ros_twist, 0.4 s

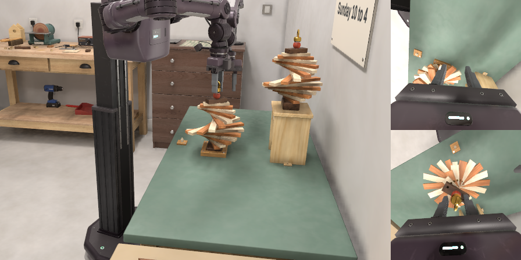R 430 -93 259, 0 0 -100, 5 100 0, 37. L 408 96 212, 9 -14 -99, 83 56 0, 44. Base. Camera 924 -1475 627, -36 87 -34, 92 39 2

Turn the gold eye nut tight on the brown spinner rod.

right_twist: {linear: {x: -0.003, y: 0.001, z: 0.000}, angular: {x: 0.00, y: 0.01, z: 2.04}}
right_gripper: {position: 0.037}
left_twist: {linear: {x: 0.000, y: 0.000, z: 0.000}, angular: {x: 0.00, y: 0.00, z: 0.00}}
left_gripper: {position: 0.044}
cmd_vel: {linear: {x: 0.000, y: 0.000}, angular: {z: 0.000}}
